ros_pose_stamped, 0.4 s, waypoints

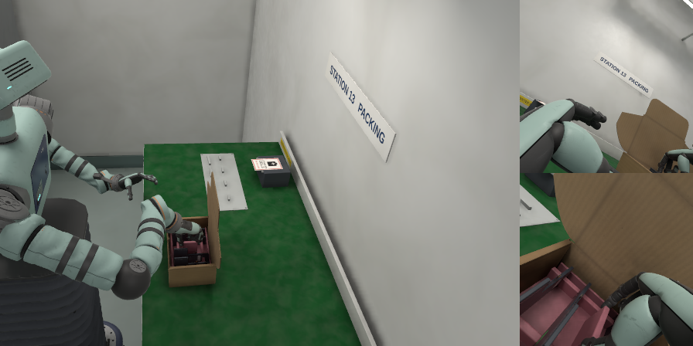R 485 -2 76, 5 11 -99, 100 0 5, 26, tips 13 12 104, 13 63 105, 6 37 53. L 333 246 97, 41 -91 4, -82 -38 -42, 81, tips 13 10 103, 18 -89 104, 3 -89 105. Base. Camera 399 -1019 1123, 21 78 -59, 98 -19 11
right_pose: {position: {x: 0.4848, y: -0.0024, z: 0.0759}, orientation: {x: -0.706, y: -0.706, z: -0.055, w: 0.020}}
right_gripper: {position: 0.0256}
right_thumb: {thumb_x: 0.0128, thumb_y: 0.0120, thumb_z: 0.1042}
right_index: {index_x: 0.0131, index_y: 0.0630, index_z: 0.1053}
right_middle: {middle_x: 0.0056, middle_y: 0.0375, middle_z: 0.0526}
left_pose: {position: {x: 0.3326, y: 0.2464, z: 0.0966}, orientation: {x: 0.485, y: -0.495, z: 0.675, w: 0.253}}
left_gripper: {position: 0.0806}
left_thumb: {thumb_x: 0.0127, thumb_y: 0.0103, thumb_z: 0.1033}
left_index: {index_x: 0.0178, index_y: -0.0890, index_z: 0.1043}
left_middle: {middle_x: 0.0034, middle_y: -0.0895, middle_z: 0.1053}
base: {forward: 0.0000, left: 0.0000, turn_left: 0.000}

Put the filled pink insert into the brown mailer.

right_pose: {position: {x: 0.4847, y: -0.0032, z: 0.0567}, orientation: {x: -0.705, y: -0.706, z: -0.062, w: 0.028}}
right_gripper: {position: 0.0104}
right_thumb: {thumb_x: 0.0140, thumb_y: 0.0298, thumb_z: 0.1007}
right_index: {index_x: 0.0148, index_y: 0.0459, index_z: 0.1014}
right_middle: {middle_x: 0.0056, middle_y: 0.0375, middle_z: 0.0525}
left_pose: {position: {x: 0.3326, y: 0.2464, z: 0.0967}, orientation: {x: 0.485, y: -0.494, z: 0.676, w: 0.253}}
base: {forward: 0.0000, left: 0.0001, turn_left: 0.000}
